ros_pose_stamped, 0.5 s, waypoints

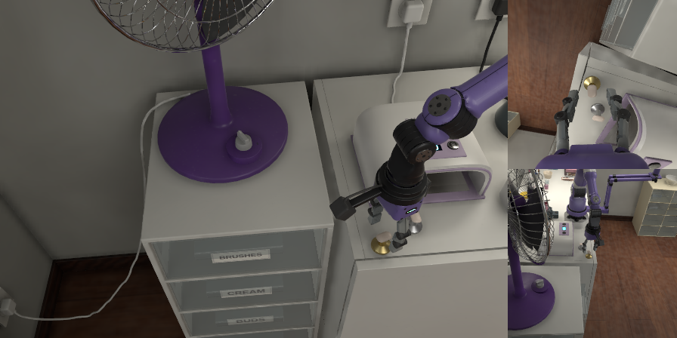R 302 54 49, 0 0 -100, 36 -93 1, 46. Camera 502 435 687, 0 -64 -77, -100 6 -5
pose: {position: {x: 0.3019, y: 0.0539, z: 0.0493}, orientation: {x: 0.983, y: 0.183, z: 0.001, w: 0.002}}
gripper: {position: 0.0458}

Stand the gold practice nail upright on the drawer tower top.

pose: {position: {x: 0.3014, y: 0.0538, z: 0.0336}, orientation: {x: 0.983, y: 0.183, z: -0.001, w: -0.001}}
gripper: {position: 0.0118}
